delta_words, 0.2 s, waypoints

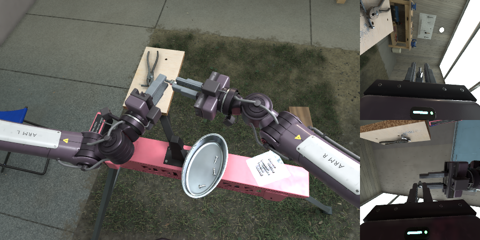R -35 528 404, -88 9 47, -46 7 -88, 12. L -80 531 416, 49 -3 87, -4 -100 -1, 22. Camera 878, -5 87 49, 100 6 0

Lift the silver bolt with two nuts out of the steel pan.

R right 3 up 1 near 8 tipnear 2 ccw 1 tipleft 1 close 12 L left 19 down 2 near 3 tipaway 23 cw 12 tipleft 19
